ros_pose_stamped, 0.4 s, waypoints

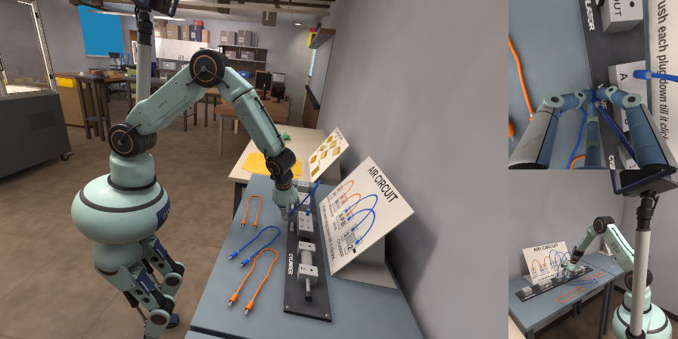R 552 -67 56, 26 24 -94, 66 -75 0, 9, tips 0 -10 145, 12 7 146, -12 6 146. Base. Camera 351 -835 572, 7 91 -41, 99 -3 10
pose: {position: {x: 0.5520, y: -0.0671, z: 0.0555}, orientation: {x: -0.921, y: -0.346, z: -0.167, w: 0.065}}
gripper: {position: 0.0091}
thumb: {thumb_x: 0.0000, thumb_y: -0.0105, thumb_z: 0.1449}
index: {index_x: 0.0123, index_y: 0.0066, index_z: 0.1458}
middle: {middle_x: -0.0117, middle_y: 0.0063, middle_z: 0.1461}
base: {forward: 0.0000, left: 0.0000, turn_left: 0.000}

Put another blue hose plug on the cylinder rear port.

pose: {position: {x: 0.5512, y: -0.0921, z: 0.0755}, orientation: {x: -0.928, y: -0.349, z: -0.131, w: 0.028}}
gripper: {position: 0.0000}
thumb: {thumb_x: 0.0000, thumb_y: -0.0044, thumb_z: 0.1419}
index: {index_x: -0.0027, index_y: 0.0006, index_z: 0.1378}
middle: {middle_x: 0.0043, middle_y: 0.0003, middle_z: 0.1371}
base: {forward: -0.0001, left: 0.0000, turn_left: 0.000}
